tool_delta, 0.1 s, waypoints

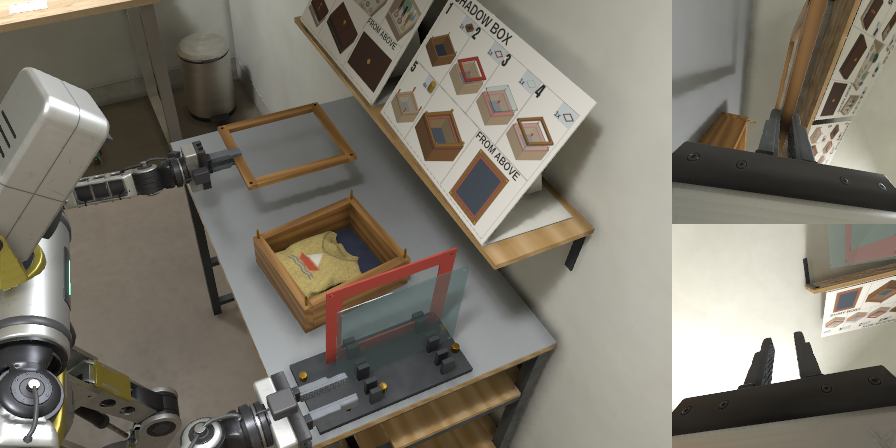R 15 835 469, 91 0 41, -41 0 91, 27. L -234 969 1161, 91 0 41, 0 -100 0, 11. Base. Camera 1945, 0 72 70, 100 0 0

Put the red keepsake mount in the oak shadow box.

R499500500499500501500 L501501500499500500489 B500500500
